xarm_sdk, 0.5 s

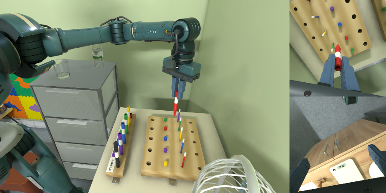R 306 -295 312, 0 0 -100, 0 100 0, 110. L 494 384 182, 1 0 -100, -92 40 -1, 12. Base. Camera 568 -106 483, -31 78 -54, 93 38 2
right.set_servo_cartesian([306.1, -294.5, 312.1, 180.0, 0.0, 179.9])
right.set_gripper_position(850)
left.set_servo_cartesian([493.9, 384.4, 182.4, -179.4, 0.1, -113.5])
left.set_gripper_position(93)
base.move(0.0, 0.0, 0.0)

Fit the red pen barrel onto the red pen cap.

right.set_servo_cartesian([306.1, -294.7, 312.1, 180.0, 0.0, 179.9])
left.set_servo_cartesian([371.0, 402.2, 159.9, -179.7, -0.2, -113.5])
left.set_gripper_position(0)
base.move(0.0, -0.2, 0.0)
